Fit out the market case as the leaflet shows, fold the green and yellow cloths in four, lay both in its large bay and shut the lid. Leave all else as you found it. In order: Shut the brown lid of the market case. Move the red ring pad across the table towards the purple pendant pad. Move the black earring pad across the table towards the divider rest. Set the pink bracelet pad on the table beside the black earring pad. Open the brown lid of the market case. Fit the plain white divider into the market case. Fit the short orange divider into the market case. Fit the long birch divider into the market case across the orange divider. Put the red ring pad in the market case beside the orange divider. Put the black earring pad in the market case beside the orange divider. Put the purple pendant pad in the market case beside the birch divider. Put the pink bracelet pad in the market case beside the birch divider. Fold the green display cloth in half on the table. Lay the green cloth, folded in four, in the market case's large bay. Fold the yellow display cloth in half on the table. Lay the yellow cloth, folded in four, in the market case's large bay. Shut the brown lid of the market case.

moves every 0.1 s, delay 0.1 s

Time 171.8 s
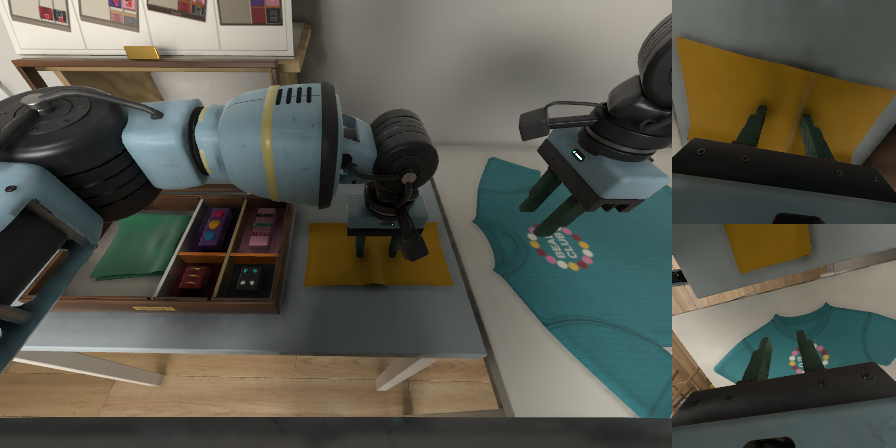C551 R573572309500600500501500600035e632528260 L518597310501600500400501501047e441535299 E500552

L499505500499500500495
L500505500
L500505500500500500500
hold
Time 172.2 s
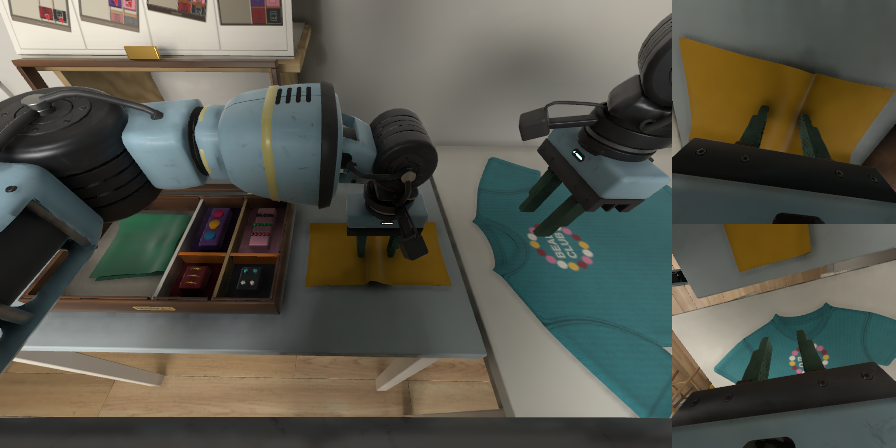C551 R573572309500600500501500600035e632528260 L518597310501600500400501501043e441535299 E500552

L500505500500500500490
L500505500500500500490
L500505500500500500504
hold
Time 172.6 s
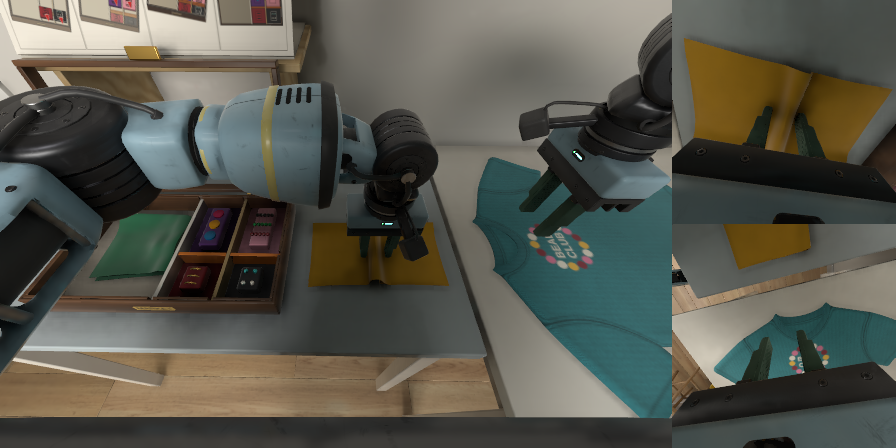C551 R573572309500600500501500600035e632528260 L519597310501600500400501501037e441535299 E500552

L499505500499500500490
L499505500499500500490
L499505500500500500490
hold
